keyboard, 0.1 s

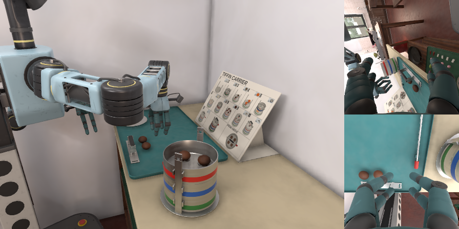R -53 388 804, -3 100 -1, 32 0 -95, 31, tips 19 -24 131, 19 24 131, -19 24 131, -19 -24 131. L -373 416 944, 38 42 -82, -1 89 45, 112, tips 19 66 131, 19 -66 131, -19 -66 131, -19 66 131. Base. Camera 523, 0 38 93, 100 1 0

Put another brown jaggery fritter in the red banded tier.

R> a11 f11 w15 j1
